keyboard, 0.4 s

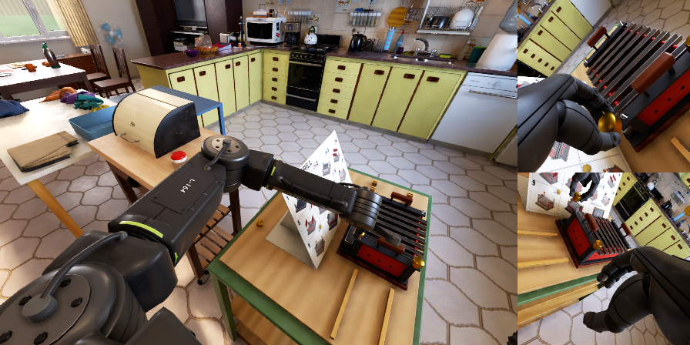R 432 444 67, 0 99 11, 2 -11 99, 40, tips 12 13 104, 20 66 105, 6 66 105, -9 34 55, -18 32 50. L 280 494 356, 2 100 2, -65 2 -76, 19, tips 12 -21 105, 20 -53 106, 5 -53 105, -8 -35 49, -18 -34 44. Base. Head 36 38. Camera 658, 0 62 78, 100 0 0

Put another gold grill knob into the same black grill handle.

L> d12 f11 w7 q3 x15
